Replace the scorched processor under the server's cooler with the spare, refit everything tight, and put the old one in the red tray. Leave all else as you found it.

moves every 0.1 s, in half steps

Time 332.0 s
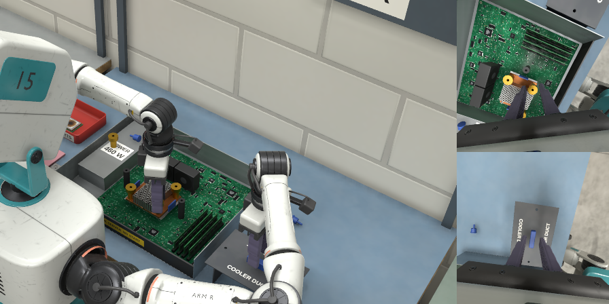C542 R535802500500600500444500417035e536749426 L478809543500600500505500400034e410741577

L500500500500396500500
L500500500500396500500
L500500500500396500500
L500500500500396498500
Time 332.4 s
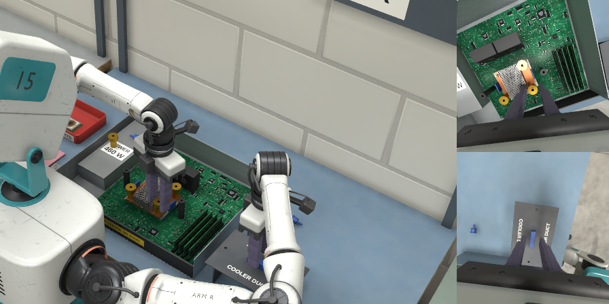C542 R535802500500600500444500417035e536749426 L478809543500600500575500434034e410737575

L500500500500396500500e495472486
L500498500500396500500
L500498500500396500500
L500500500500396500500
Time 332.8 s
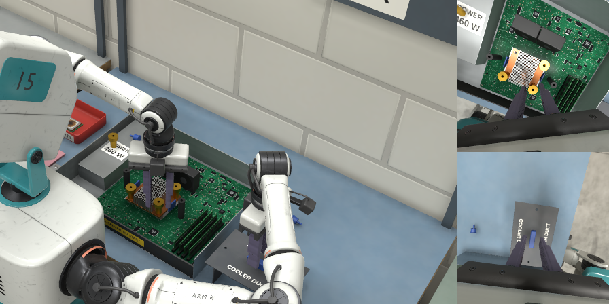C542 R535802500500600500444500417035e536749426 L478809544500600500600500508034e409731572

L500500500500396500500
L500500500500396500500
L500500500500420500500
L500500500500462500500
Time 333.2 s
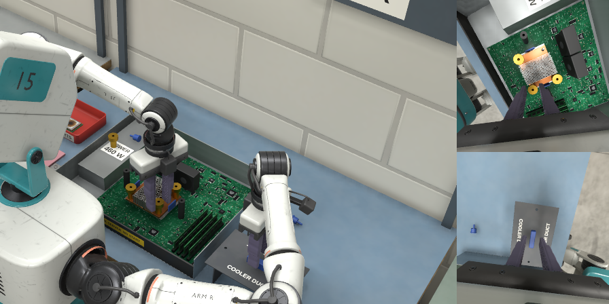C542 R535802500500600500444500417035e536749426 L478809544500600500574500567034e409726569

hold
hold
L500500498500502500466
hold
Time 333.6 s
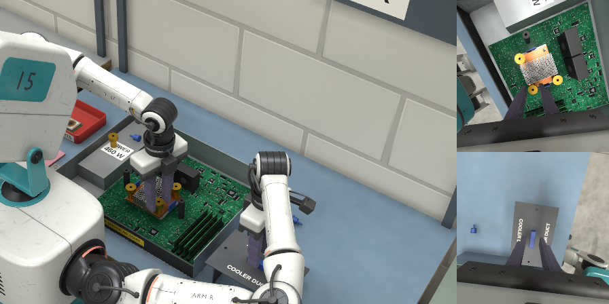C542 R535802500500600500444500417035e536749426 L478809543500600500573500568034e409725568

L500500500
hold
hold
hold
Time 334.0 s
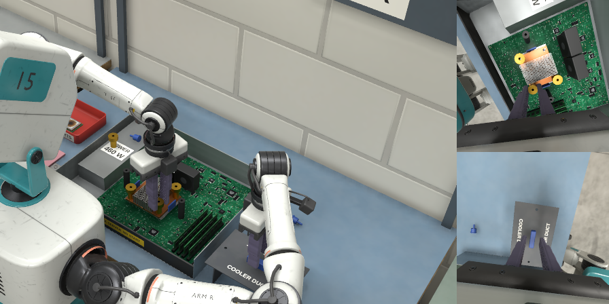C542 R535802500500600500444500417035e536749426 L478809543500600500573500568023e409725568

L500500500500506500500
L500500500500544500500
L500500500500584500500
L500500500500602500500
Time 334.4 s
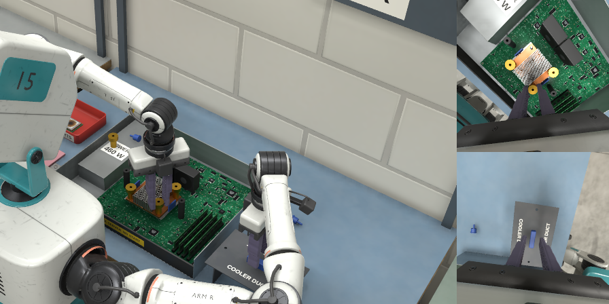C542 R535802500500600500444500417035e536749426 L478809543500600500595500531023e409728570

L500500500500604500500
L500500500500604500500
L500500500500604500500
L500500500500604500500
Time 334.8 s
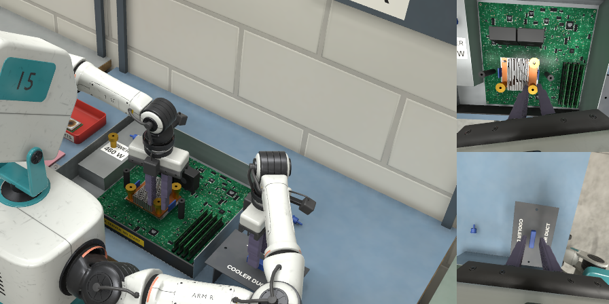C542 R535802500500600500444500417035e536749426 L478809543500600500588500453023e409734574

L500500500500604500500
L500500500500604500500
L500500500500604500500
L500500500500604500500
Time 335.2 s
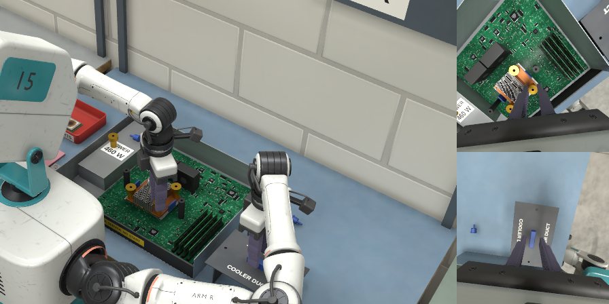C542 R535802500500600500444500417035e536749426 L477809543501600500528500404023e410739577

L500500500500604500500e505514503
L500500500500604500500
L500500500500604500500
L500500500502606500500
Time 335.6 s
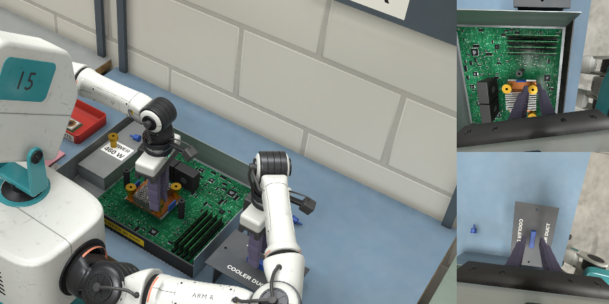C542 R535802500500600500444500417035e536749426 L477809544500600500450500413023e410743578

L500500498502606500500
L500500498500604500500
L500500498500604500500
L500500498500604500500
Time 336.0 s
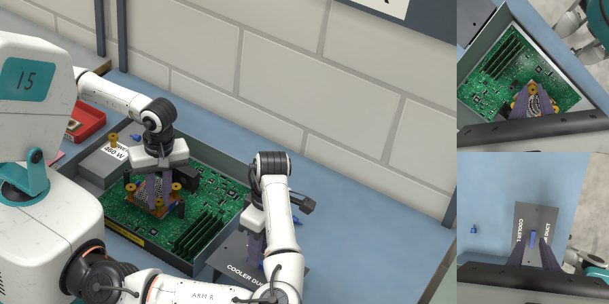C542 R535802500500600500444500417035e536749426 L478809544500600500403500476023e411747579

L500500498500604500500
L500500498500606500500
L500500498500606500500
L500500498500604500500
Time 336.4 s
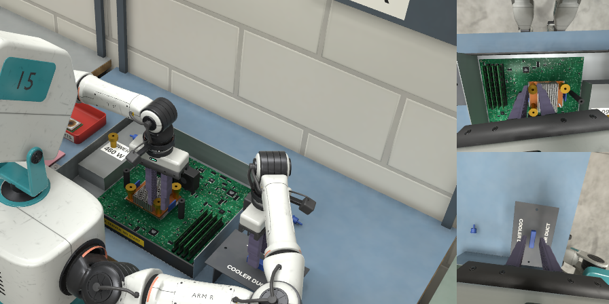C542 R535802500500600500444500417035e536749426 L478809544500600500416500554023e412751580

L500500498500604500500
L498502500500604500500
L498502500500604500500
L498502500502604500500
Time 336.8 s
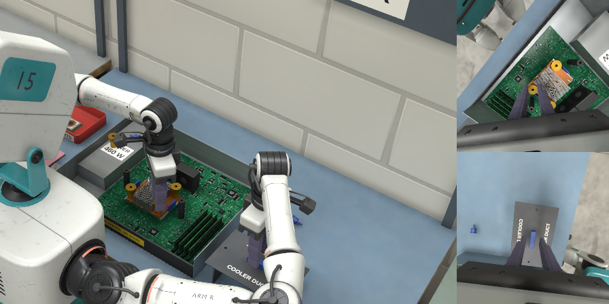C542 R535802500500600500444500417035e536749426 L478809544500600500479500598023e413754580

L498502500502598500500
L498502500502560500500
L498502500501520502500
hold
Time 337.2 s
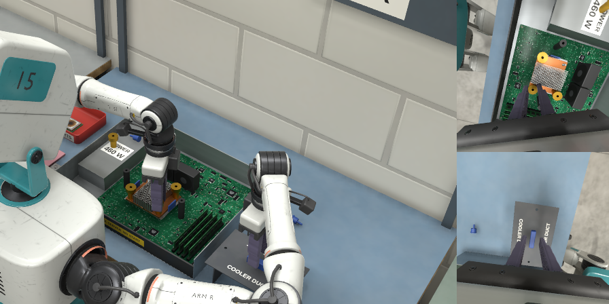C542 R535802500500600500444500417035e536749426 L478809543500600500516500599023e413755580

L498500500500500500500
L498500500500500500500
L498500500500500500511
hold
hold
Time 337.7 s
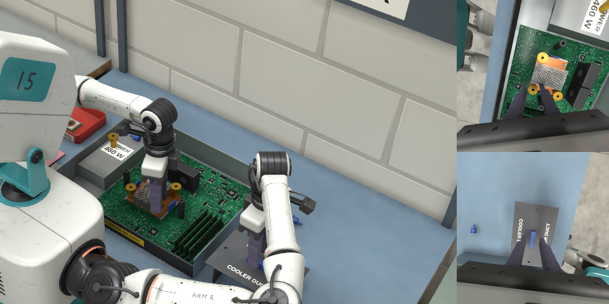C542 R535802500500600500444500417035e536749426 L477809543500600500517500599034e413755580

L500500500
L502500500500492500500
L500500500500454500500
L500500500500416500500e496484499
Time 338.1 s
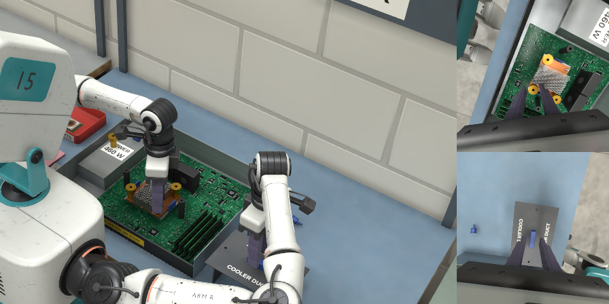C542 R535802500500600500444500417035e536749426 L477809543500600500493500600034e413754580

L500500500500400500500
L500500500500396500500
L500500502500394500500
L500500500500396500500
